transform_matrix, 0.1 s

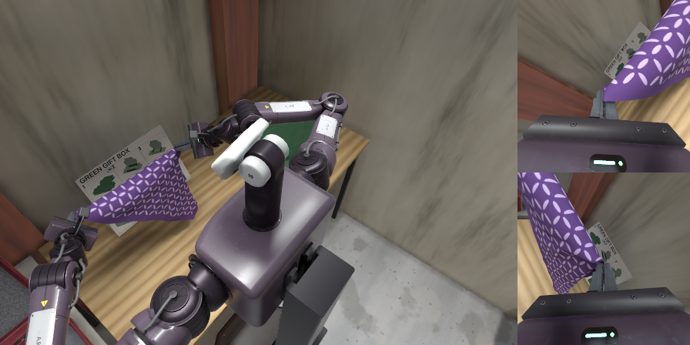R 514 -139 1260, 76 37 -53, 65 -44 63, 2. L 532 235 1262, 82 -35 -45, -57 -51 -64, 2. Base. Camera -177 302 2073, 40 -50 -77, -77 -64 1
right matrix: -0.002 0.645 0.764 0.514 0.819 -0.437 0.371 -0.139 0.573 0.626 -0.528 1.260; gripper: 0.002
left matrix: -0.001 -0.573 0.820 0.532 -0.786 -0.506 -0.354 0.235 0.618 -0.645 -0.450 1.262; gripper: 0.002
base: 0.000 0.000 0.000

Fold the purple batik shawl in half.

right matrix: -0.001 0.645 0.764 0.514 0.819 -0.437 0.371 -0.141 0.573 0.626 -0.528 1.258; gripper: 0.004
left matrix: -0.002 -0.571 0.821 0.532 -0.812 -0.479 -0.335 0.229 0.584 -0.667 -0.462 1.300; gripper: 0.000
